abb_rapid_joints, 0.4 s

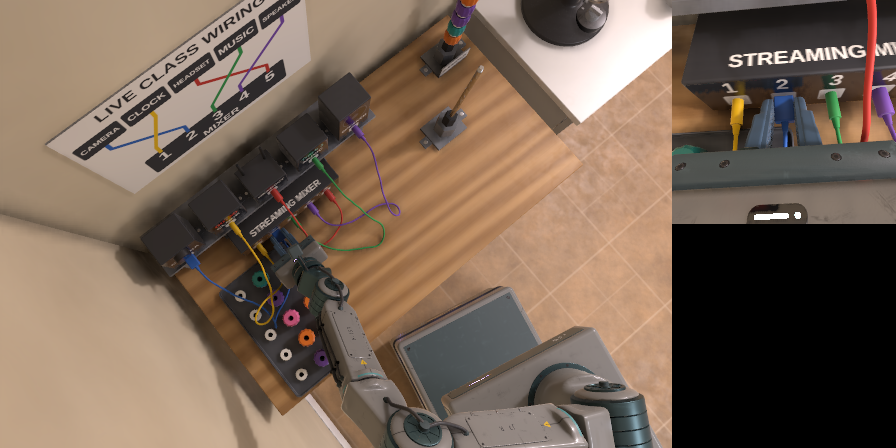R joints -69 66 -41 97 6 -16 -136, 642 377 32, 79 17 -60, 22 -98 1, 20. Torso joints 486. Camera 455 333 1206, 13 -7 -99, -45 -89 0
MoveAbsJ [-69.0,65.7,-41.4,96.9,5.5,-15.9,-135.8], vmax, fine, tool0;
g_MoveTo 19.8;
Set_torso [486.2];

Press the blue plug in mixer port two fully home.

MoveAbsJ [-68.9,65.6,-41.4,96.9,5.6,-16.2,-135.7], vmax, fine, tool0;
g_MoveTo 33.8;
